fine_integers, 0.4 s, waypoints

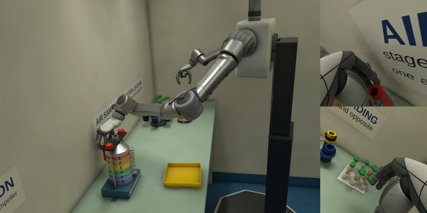R 598 -349 1053, -1 0 -100, 99 15 -1, 64, tips 12 11 134, 26 91 136, 7 91 136, -11 43 71. L 655 598 980, 14 4 -99, -30 -95 -9, 28, tips 15 -28 134, 26 -72 136, 6 -73 135, -11 -44 64. Base. Camera -153 1537 1589, 43 -84 -33, -90 -44 -8
59829,-34865,105257,-20445,-23752,75,6363,1208,1095,13401,2588,9077,13572,683,9078,13554,-1072,4341,7137,65550,59803,97996,-30319,4725,-2072,2843,1482,-2776,13402,2599,-7189,13575,644,-7289,13511,-1060,-4373,6378,0,0,0

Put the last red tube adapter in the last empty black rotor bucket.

59888,-34925,105244,-20443,-23748,56,6351,1228,1129,13404,2586,9045,13572,681,9095,13557,-1092,4344,7061,66009,50382,100782,-29622,8925,-2074,1384,1582,-4676,12902,2460,-6251,13346,592,-6343,13201,-1062,-4531,6080,-3,-2,-1
